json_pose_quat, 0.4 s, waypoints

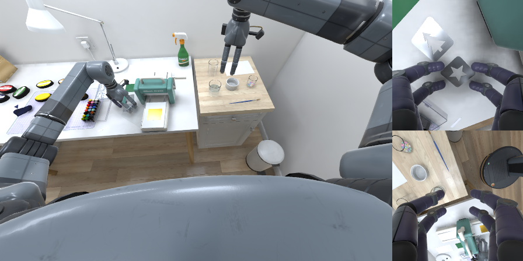R 650 -200 1178, 0 0 -100, -94 34 0, 54, tips 22 -37 176, 22 36 176, -22 36 176, -22 -37 176. L 680 386 902, 0 0 -100, -60 -80 0, 50, tips 22 35 158, 22 -35 158, -22 -35 158, -22 35 158. Camera 115 -5 1560, 48 -4 -88, -8 -100 0
{"right": {"position": [0.650, -0.200, 1.178], "rotation": [0.002, -0.572, 0.820, 0.000], "gripper": 0.054, "thumb": [0.022, -0.037, 0.176], "index": [0.022, 0.036, 0.176], "middle": [-0.022, 0.036, 0.176], "ring": [-0.022, -0.037, 0.176]}, "left": {"position": [0.680, 0.386, 0.902], "rotation": [0.000, -0.949, 0.316, 0.000], "gripper": 0.050, "thumb": [0.022, 0.035, 0.158], "index": [0.022, -0.035, 0.158], "middle": [-0.022, -0.035, 0.158], "ring": [-0.022, 0.035, 0.158]}}

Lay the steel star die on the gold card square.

{"right": {"gripper": 0.055, "index": [0.022, 0.037, 0.176], "middle": [-0.022, 0.037, 0.176]}, "left": {"position": [0.680, 0.386, 0.893], "rotation": [0.001, -0.949, 0.316, -0.002], "thumb": [0.022, 0.035, 0.159], "index": [0.022, -0.035, 0.159], "middle": [-0.022, -0.035, 0.159], "ring": [-0.022, 0.035, 0.159]}}
